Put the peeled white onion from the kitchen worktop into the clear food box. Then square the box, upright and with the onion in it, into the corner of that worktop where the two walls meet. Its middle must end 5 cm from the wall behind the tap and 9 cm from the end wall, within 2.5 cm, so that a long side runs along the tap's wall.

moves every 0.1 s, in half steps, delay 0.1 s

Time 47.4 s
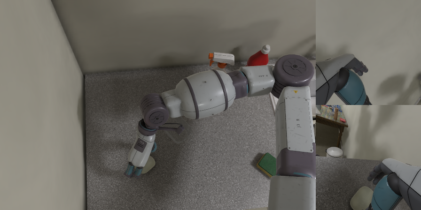C567 R497774307506600496446500416090t521503653i530613655m506613655e612706360 L490595155499600500598501481119t521514652i530370654m506370654e572595065

R498534502
R502532502
R500518500
hold
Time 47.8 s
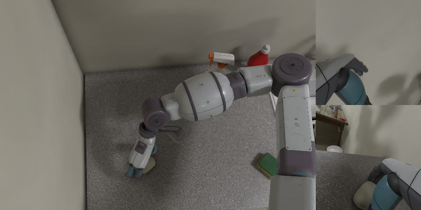C567 R496781307505600496446500416090t521503653i530613655m506613655e611705360 L490595155499600500598501481119t521514652i530370654m506370654e573595065

R500500500
hold
Rt500502500m500498500
Rt500505500i500497500m500495500
hold
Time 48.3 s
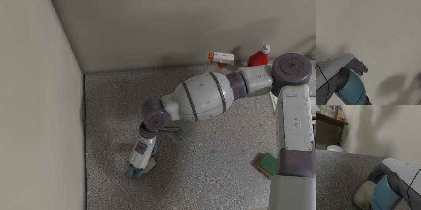C567 R496781307505600496446500416090t521503653i530613655m506613655e611705360 L491595155499600500598501481119t521514652i530370654m506370654e573595065

Rt500505500i500497500m500495500
Rt500504500i500497500m500495500
Rt500504500i500497500m500495500
Rt500504500i500497500m500495500
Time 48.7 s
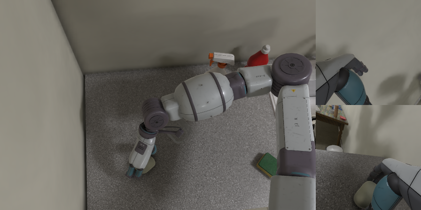C567 R496781307505600496446500416078t521509653i530610655m506607655e611705360 L490595155499600500598501481119t521514652i530370654m506370654e573595065

Rt500504500i500497500m500495500
Rt500504500i500497500m500499500
Rt500499500i500497500
Ri500496500
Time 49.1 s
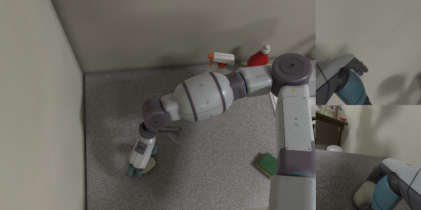C567 R496781307505600496446500416071t521512653i530604655m506603655e611705360 L491595155499600500598501481119t521514652i530370654m506370654e573595065

Ri500496500
Ri500496500
Ri500501500
Rt500509499i500496499m500497499
Rt501519499i500490499m500494499
Rt501525497i500485498m500492498
Rm500492499
Rt501524497i500483498m500489498
hold
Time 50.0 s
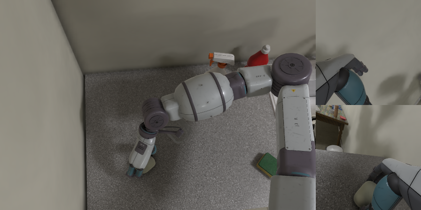C567 R496781307505600496446500416066t521515653i530601654m505601654e611705360 L490595155499600500598501481119t521514652i530370654m506370654e573595065

Rt502524497
R500498500
R500490500
R500482500
R500476500
R500470498500504498500
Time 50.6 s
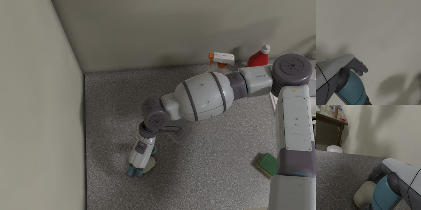C567 R496779307505600496446500416066t522514653i530600654m505601654e612706360 L490595155499600500598501481119t521514652i530370654m506370654e573595065

R500458498500514498500
R500448500500524498500
R502448504500532500500
R506450508500536500500
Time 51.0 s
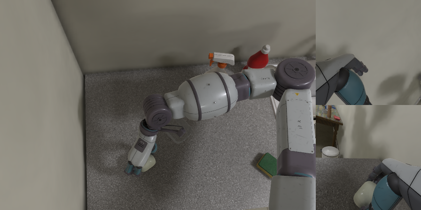C567 R496770307506600496438500422066t522514653i530600654m505601654e616711358 L490595155499600500598501481119t521514652i530370654m506370654e573595065

R512456514498538498500
R514462518498538498500e542536478
R518472524500536498500
R522480528500536498500
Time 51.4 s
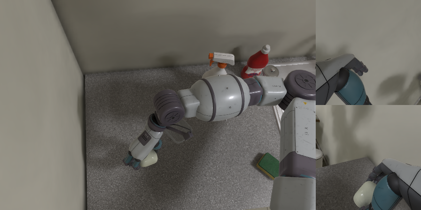C567 R499761310505600493419500442066t522514653i530600654m505601654e625721353 L491595155499600500598501481119t521514652i530370654m506370654e572595065

R524486530498536498500
R526494530498536498500
R524498530500536498500
R524498528500536498500
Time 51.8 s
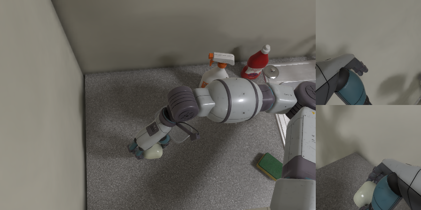C567 R504758317503599490405500469066t522514653i530600654m505601654e637731345 L491595155499600500598501481119t521514652i530370654m506370654e572596065

R524498530500536498500
R522498530500536498500
R522498528500536498500
R524498530500536498500e532514474
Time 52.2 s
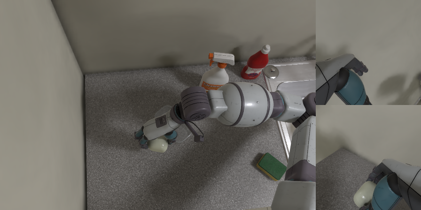C567 R509758323502599489400501497066t522514653i530600654m505601654e644737338 L490595155499600500598501481119t521514652i530370654m506370654e572596065

R524498530500536498500
R524498530500536498500
R526500530500536498500
R526498532500536498500
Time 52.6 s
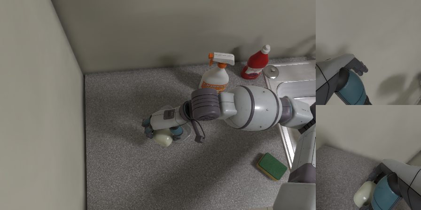C567 R515758330500599488403503524066t522514653i530600654m505601654e650740332 L491595155499600500598501481119t521514652i530370654m506370654e572595065

R528502532500536498500t501525497m501491499
R528504534500536498500
R530506538500536498500
R530508538500536498500
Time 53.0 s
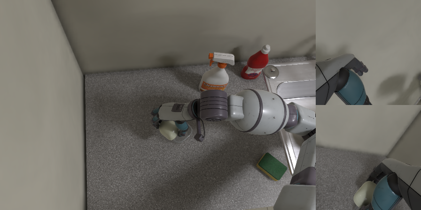C567 R520758336497599487411504546066t521514653i530600654m506601654e653743328 L490595155499600500598501481119t521514652i530370654m506370654e572595065

R528510534500530498500
R524510528502522498500
R514506516502512498500
R504502506
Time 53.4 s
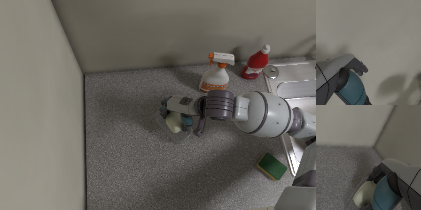C567 R526761344495599488425505566066t521514653i530600654m506601655e657746323 L491595155499600500598501481119t521514652i530370654m506370654e573595065

hold
R498498500500500500500
R500500498
R498518498506494500500e510498494
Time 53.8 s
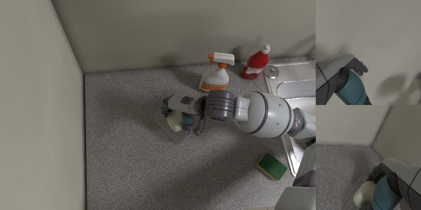C567 R526761344495599488425505566066t521514653i530600654m506601655e657746323 L490595155499600500598501481119t521514652i530370654m506370654e573595065

R496538496510488500500e514500488
R496550496510488502500e518506480
R498554498508492502500
R500544500
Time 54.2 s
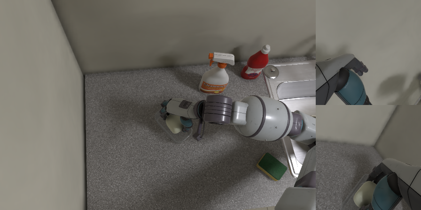C567 R526768344496600493421501562066t521514653i530600654m506601655e659746321 L490595155499600500598501481119t521514652i530370654m506370654e572595065

R500532500
R500528500
R500524500
R500514500
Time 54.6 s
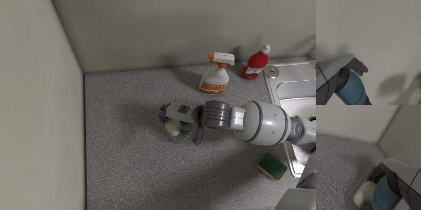C567 R526777344496600495420500561066t521514653i530600654m506601655e661749317 L491595155499600500598501481119t521514652i530370654m506370654e572595065

R500504498
hold
hold
Rt501519498i499488499m500493499
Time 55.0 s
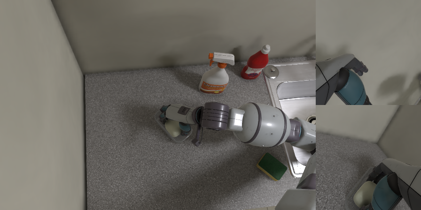C567 R526779344496600495420500561067t521514653i530601655m506601655e661749317 L491595155499600500598501481119t521514652i530370654m506370654e572595065

Rt500506500i500496500m500498500
Rt500499500i500501500m500501500
hold
Ri500501500m500501500
R500500500t500499500m500501500
Rt500498500i500502500m500502500
Rm500502500
R500498500t500498500
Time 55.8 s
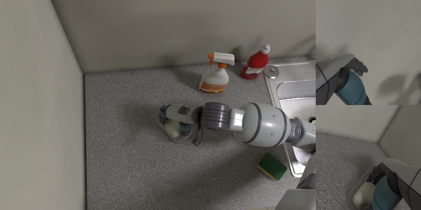C567 R526778344496600495420500561071t521512653i530604655m506603655e661749317 L491595155499600500598501481119t521514652i530370654m506370654e572595065

R500490500m500503500
R500480500t500498500
R500464500t500498500
R500452500t500499500m500499500
